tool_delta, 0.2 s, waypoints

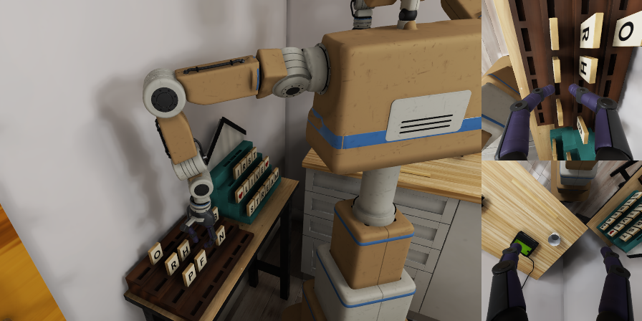R 411 342 1194, 0 100 0, -98 0 -18, 126, tips 0 -74 146, 0 74 147. L -169 723 732, -12 99 6, -87 -13 47, 22, tips 0 20 146, 0 -19 147. Base. Camera 1646, -3 51 86, 100 6 0

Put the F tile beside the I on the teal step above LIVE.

R500500500500500500500 L522495508499500500501t500500500i500499500 B500500500
